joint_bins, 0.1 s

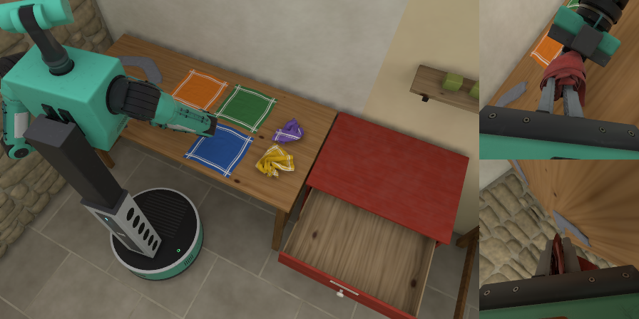R joints 31 18 -94 72 -127 -14 -82, 439 118 886, 35 88 -32, -49 -13 -87, 13. L joints -27 21 -24 102 150 -1 164, 379 130 925, 81 -46 -36, -55 -39 -74, 14. Torso joints 939. Base. Camera -537 -849 2385, 48 20 -85, 34 -94 -4

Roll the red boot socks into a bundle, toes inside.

128 128 128 128 128 128 128 23 125 129 129 131 128 127 128 32 128 128 128 128
